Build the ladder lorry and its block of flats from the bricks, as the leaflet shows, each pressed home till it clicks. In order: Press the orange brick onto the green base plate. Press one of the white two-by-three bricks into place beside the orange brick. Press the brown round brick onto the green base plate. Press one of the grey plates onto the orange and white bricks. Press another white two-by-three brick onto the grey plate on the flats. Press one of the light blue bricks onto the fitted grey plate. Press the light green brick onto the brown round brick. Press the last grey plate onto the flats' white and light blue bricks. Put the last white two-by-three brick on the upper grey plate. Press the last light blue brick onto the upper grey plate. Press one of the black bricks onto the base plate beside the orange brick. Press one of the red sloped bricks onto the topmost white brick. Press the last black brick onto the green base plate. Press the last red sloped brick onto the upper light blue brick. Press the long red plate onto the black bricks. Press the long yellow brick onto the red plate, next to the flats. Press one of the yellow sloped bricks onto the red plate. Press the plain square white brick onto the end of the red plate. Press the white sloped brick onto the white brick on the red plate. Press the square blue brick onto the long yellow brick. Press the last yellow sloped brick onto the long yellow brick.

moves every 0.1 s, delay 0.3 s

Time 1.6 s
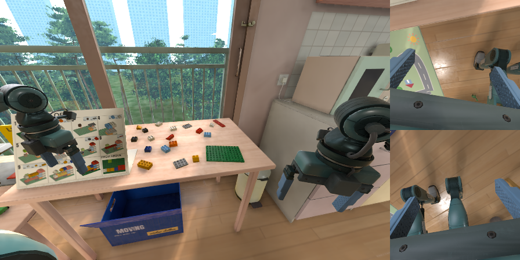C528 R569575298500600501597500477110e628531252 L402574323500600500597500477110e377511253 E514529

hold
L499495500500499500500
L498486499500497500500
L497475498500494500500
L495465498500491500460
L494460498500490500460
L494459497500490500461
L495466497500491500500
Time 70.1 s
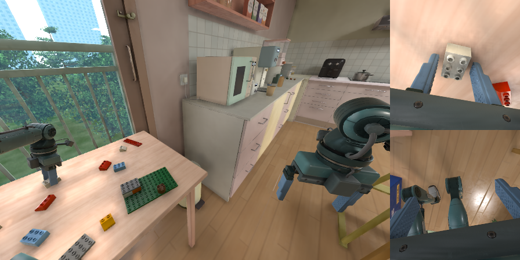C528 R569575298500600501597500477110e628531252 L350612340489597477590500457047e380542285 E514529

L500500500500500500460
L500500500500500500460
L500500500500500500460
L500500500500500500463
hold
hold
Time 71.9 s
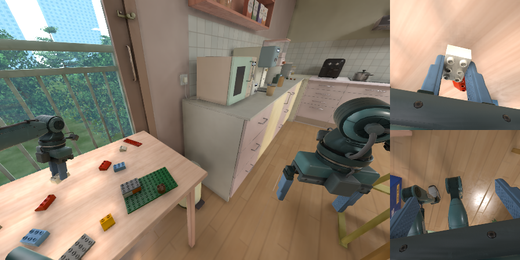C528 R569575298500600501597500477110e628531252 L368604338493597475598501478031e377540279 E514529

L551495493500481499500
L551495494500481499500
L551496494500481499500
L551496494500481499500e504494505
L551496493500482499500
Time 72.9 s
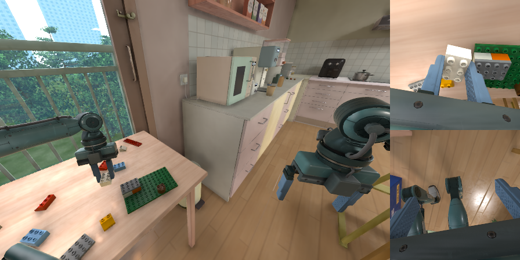C528 R569575298500600501597500477110e628531252 L421598332511596476590501543030e378539280 E514529

L516505498500494500500
L508506499
L503506500500499500500
L501505500
L500504500
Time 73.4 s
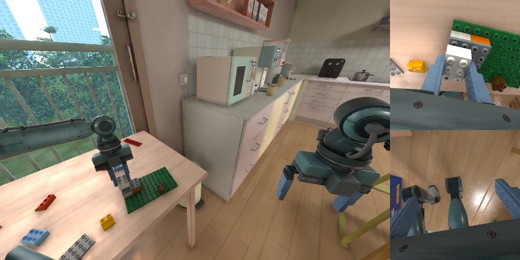C528 R569575298500600501597500477110e628531252 L434600330515596478581500558030e380538284 E514529

hold
L500501500
L500501500
hold
hold
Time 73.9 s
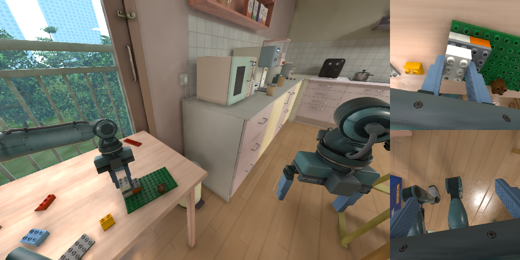C528 R569575298500600501597500477110e628531252 L435602330515596478581500559030e380538285 E514529

hold
L500501500499500499500
L500502500
L500503500
L500503500
L500503500
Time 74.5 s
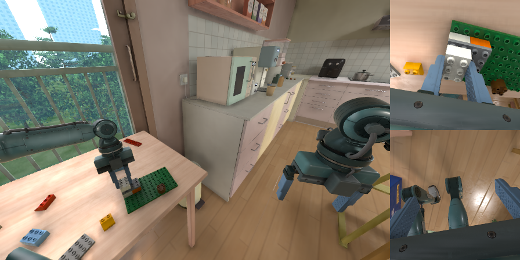C528 R569575298500600501597500477110e628531252 L435602330516596478581500559030e380539285 E514529

L500504500
L500507500
L500510500
L500513500
L500515500
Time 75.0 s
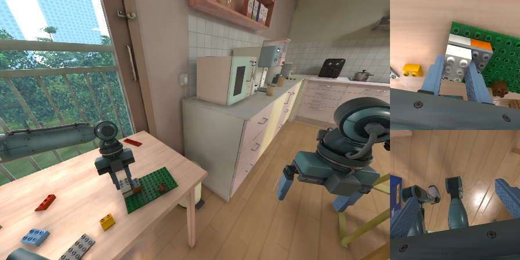C528 R569575298500600501597500477110e628531252 L435604330516596478581500559030e380539285 E514529

hold
hold
hold
hold
L500508500e500497499
L500502500500500500510e501497501
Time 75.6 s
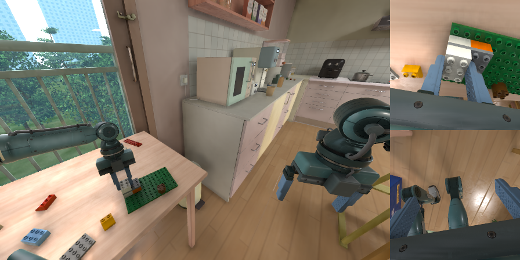C528 R569575298500600501597500477110e627531253 L435604331515596477581501559030e381539286 E514529

L500501500500500500508
hold
hold
hold
hold
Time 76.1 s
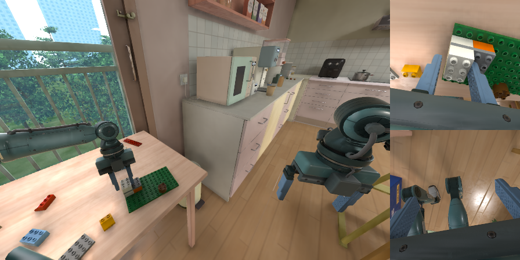C528 R569575298500600501597500477110e628531252 L435604330515596477581501559038e381538285 E514529

L500491500
L499483502
L493480510502500501500
L485484520504501503524
L476491531506502505500
L471499539508502506500
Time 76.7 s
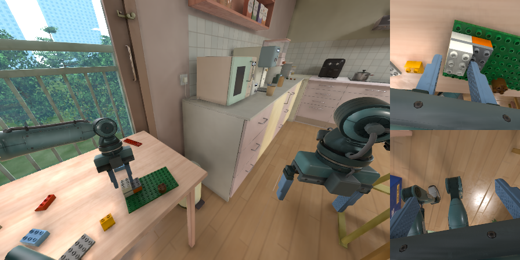C528 R569575298500600501597500477110e628531252 L434599332515596478581501559038e381537285 E514529

L469505543509502506500
L469507542509502506500
L471509538508502505500e508497511
L476511532507502504500e507498509
L483511524506501503500e506499508
